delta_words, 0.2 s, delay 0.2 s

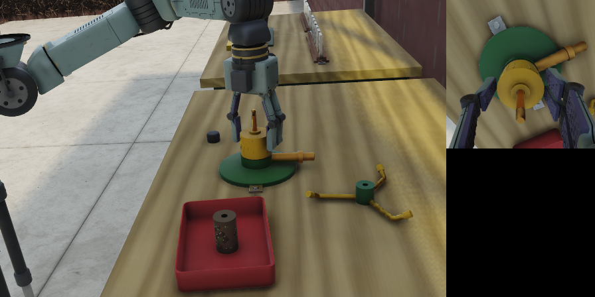R 30 361 851, 0 100 0, 85 0 -52, 66. Base. Camera 431, -3 41 91, 100 8 0

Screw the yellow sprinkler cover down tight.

R right 0 tipaway 0 close 22 B500500500
